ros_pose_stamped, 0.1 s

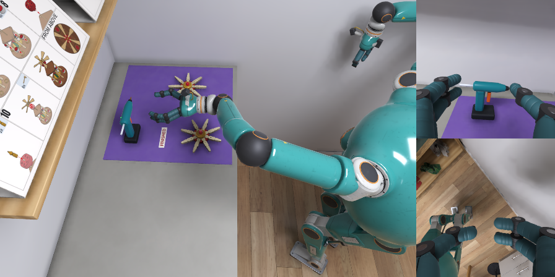R 303 -355 144, 2 0 -100, -2 -100 0, 23, tips 0 -20 129, 12 19 131, -12 19 131. L 750 370 208, 82 56 -9, 57 -82 4, 75, tips 0 47 146, 12 -46 146, -12 -45 147. Base. Camera 139 825 1067, 36 -44 -82, -78 -63 -1
right_pose: {position: {x: 0.3034, y: -0.3555, z: 0.1436}, orientation: {x: 1.000, y: -0.008, z: 0.009, w: 0.002}}
right_gripper: {position: 0.0226}
right_thumb: {thumb_x: 0.0000, thumb_y: -0.0204, thumb_z: 0.1293}
right_index: {index_x: 0.0115, index_y: 0.0195, index_z: 0.1309}
right_middle: {middle_x: -0.0115, middle_y: 0.0190, middle_z: 0.1307}
left_pose: {position: {x: 0.7498, y: 0.3697, z: 0.2084}, orientation: {x: -0.700, y: -0.234, z: -0.649, w: 0.185}}
left_gripper: {position: 0.0751}
left_thumb: {thumb_x: 0.0000, thumb_y: 0.0467, thumb_z: 0.1459}
left_index: {index_x: 0.0115, index_y: -0.0456, index_z: 0.1464}
left_middle: {middle_x: -0.0115, middle_y: -0.0454, middle_z: 0.1470}
base: {forward: 0.0000, left: 0.0000, turn_left: 0.000}

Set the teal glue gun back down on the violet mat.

finished: true
